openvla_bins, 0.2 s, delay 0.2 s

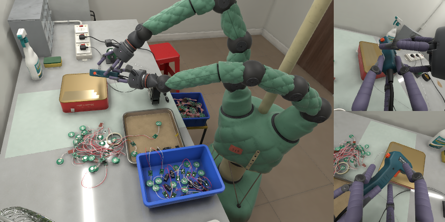R -280 -187 1049, -74 65 21, -67 -74 -4, 70. L -239 -162 1045, -94 -19 29, 14 -97 -18, 30. Camera 842, 9 -70 -71

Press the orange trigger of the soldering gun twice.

121 128 129 128 116 125 175 128 128 128 128 128 128 41
